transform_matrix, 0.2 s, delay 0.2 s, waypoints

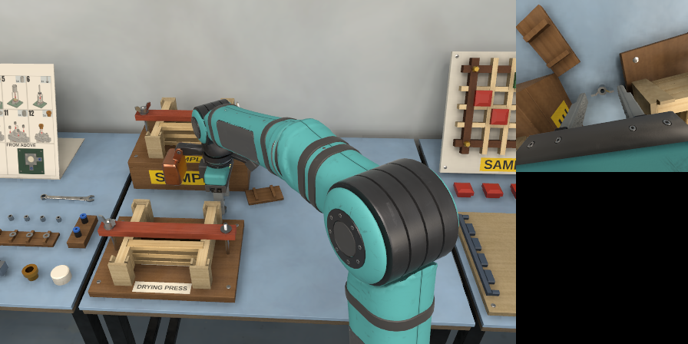R 653 250 36, 0 0 -100, -98 19 0, 55. Camera -200 213 802, 78 -5 -63, -8 -100 -2
matrix: -0.192 -0.981 0.001 0.653 -0.981 0.192 -0.001 0.250 0.001 -0.001 -1.000 0.036; gripper: 0.055

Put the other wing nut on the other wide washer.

matrix: -0.192 -0.981 -0.004 0.652 -0.981 0.192 0.000 0.250 0.001 0.004 -1.000 0.017
